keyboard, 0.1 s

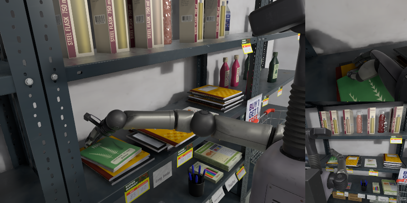R -276 412 739, -68 72 -13, -11 8 99, 27, tips 12 19 104, 18 59 105, 3 59 106, -10 60 102. Base. Camera 459, -2 32 95, 100 5 0

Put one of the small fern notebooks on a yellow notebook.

> d6 r1 s5 x1
